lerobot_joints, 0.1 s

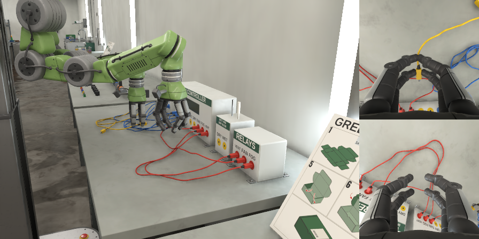R joints 34 -15 88 39 121 147 -41, 435 -434 145, 0 0 -100, -62 78 0, 22, tips 18 -19 147, 18 19 146, -18 19 147, -18 -19 146. L joints -48 -5 77 29 46 -127 -2, 388 -147 79, -1 1 -100, 9 100 1, 0, tips 18 2 147, 18 -8 147, -18 -12 146, -18 11 146. Torso joints 756. Base. Camera 122 -1333 454, 34 90 -29, 94 -35 0
{"right_j1.pos": 33.8, "right_j2.pos": -15.1, "right_j3.pos": 88.4, "right_j4.pos": 38.8, "right_j5.pos": 121.2, "right_j6.pos": 146.6, "right_j7.pos": -41.4, "right_grip.pos": 18, "right_thumb_x.pos": 18.4, "right_thumb_y.pos": -19.0, "right_thumb_z.pos": 146.6, "right_index_x.pos": 18.4, "right_index_y.pos": 19.5, "right_index_z.pos": 146.4, "right_middle_x.pos": -18.4, "right_middle_y.pos": 19.0, "right_middle_z.pos": 146.6, "right_ring_x.pos": -18.4, "right_ring_y.pos": -19.1, "right_ring_z.pos": 146.3, "left_j1.pos": -48.1, "left_j2.pos": -4.8, "left_j3.pos": 77.1, "left_j4.pos": 28.7, "left_j5.pos": 45.6, "left_j6.pos": -127.5, "left_j7.pos": -1.6, "left_grip.pos": 0, "left_thumb_x.pos": 18.3, "left_thumb_y.pos": 2.0, "left_thumb_z.pos": 146.7, "left_index_x.pos": 18.4, "left_index_y.pos": -7.6, "left_index_z.pos": 146.7, "left_middle_x.pos": -18.4, "left_middle_y.pos": -11.7, "left_middle_z.pos": 145.7, "left_ring_x.pos": -18.4, "left_ring_y.pos": 11.2, "left_ring_z.pos": 145.8, "t1.pos": 756.2, "forward.pos": 0.0, "left.pos": 0.0, "turn_left.pos": 0.0}

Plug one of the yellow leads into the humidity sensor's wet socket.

{"right_j1.pos": 33.8, "right_j2.pos": -15.3, "right_j3.pos": 88.7, "right_j4.pos": 38.8, "right_j5.pos": 121.1, "right_j6.pos": 146.8, "right_j7.pos": -41.5, "right_grip.pos": 18, "right_thumb_x.pos": 18.4, "right_thumb_y.pos": -19.1, "right_thumb_z.pos": 147.4, "right_index_x.pos": 18.4, "right_index_y.pos": 19.7, "right_index_z.pos": 146.2, "right_middle_x.pos": -18.4, "right_middle_y.pos": 18.6, "right_middle_z.pos": 146.6, "right_ring_x.pos": -18.4, "right_ring_y.pos": -18.6, "right_ring_z.pos": 146.3, "left_j1.pos": -48.5, "left_j2.pos": -2.3, "left_j3.pos": 75.4, "left_j4.pos": 27.6, "left_j5.pos": 43.9, "left_j6.pos": -125.2, "left_j7.pos": 2.0, "left_grip.pos": 0, "left_thumb_x.pos": 18.4, "left_thumb_y.pos": -19.1, "left_thumb_z.pos": 133.4, "left_index_x.pos": 18.4, "left_index_y.pos": 22.7, "left_index_z.pos": 128.3, "left_middle_x.pos": -18.4, "left_middle_y.pos": 15.9, "left_middle_z.pos": 130.3, "left_ring_x.pos": -18.4, "left_ring_y.pos": -16.4, "left_ring_z.pos": 130.4, "t1.pos": 756.2, "forward.pos": 0.0, "left.pos": 0.2, "turn_left.pos": 0.0}
